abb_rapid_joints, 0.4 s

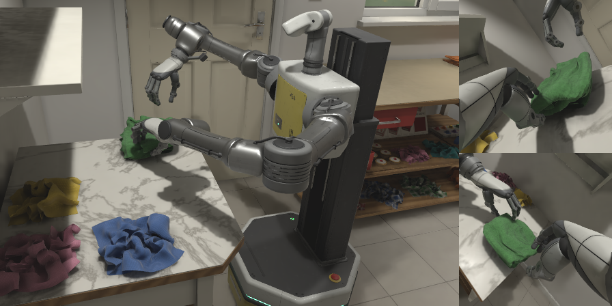R joints 80 74 -48 121 -100 77 -131, 525 -162 930, 7 3 -100, 94 34 8, 40, tips 14 23 134, 24 78 135, 6 79 135, -11 79 131. L joints 81 64 -76 109 -107 16 -157, 610 20 856, 31 -44 -85, -49 69 -53, 47, tips 14 -20 134, 25 -83 135, 7 -83 135, -11 -81 132. Torso joints 479. Base. Camera 743 1147 1457, -30 -82 -49, -95 31 5
T_ROB_R: MoveAbsJ [80.3,74.0,-47.8,121.3,-99.6,77.2,-131.5], vmax, fine, tool0;
T_ROB_R: g_MoveTo 39.7;
T_ROB_R: Set_thumb [14.0,22.7,134.1];
T_ROB_R: Set_index [24.4,78.3,135.0];
T_ROB_R: Set_middle [6.4,79.0,135.0];
T_ROB_R: Set_ring [-11.2,78.9,131.5];
T_ROB_L: MoveAbsJ [81.2,64.4,-75.7,109.0,-106.8,16.2,-156.6], vmax, fine, tool0;
T_ROB_L: g_MoveTo 46.7;
T_ROB_L: Set_thumb [13.6,-20.2,134.1];
T_ROB_L: Set_index [24.6,-82.8,135.3];
T_ROB_L: Set_middle [6.7,-83.4,135.1];
T_ROB_L: Set_ring [-11.3,-81.2,131.6];
Set_torso [478.8];
Set_base [0.0,0.0,0.0];

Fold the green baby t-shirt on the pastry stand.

T_ROB_R: g_MoveTo 40.0;
T_ROB_R: Set_thumb [14.2,22.7,134.1];
T_ROB_R: Set_middle [6.4,79.7,135.0];
T_ROB_L: MoveAbsJ [81.9,64.6,-76.8,108.4,-104.8,15.3,-158.4], vmax, fine, tool0;
T_ROB_L: g_MoveTo 35.8;
T_ROB_L: Set_thumb [14.0,-25.4,133.8];
T_ROB_L: Set_index [24.9,-76.9,135.3];
T_ROB_L: Set_middle [6.6,-77.9,135.1];
T_ROB_L: Set_ring [-11.3,-75.9,131.6];
Set_base [0.1,0.1,0.0];
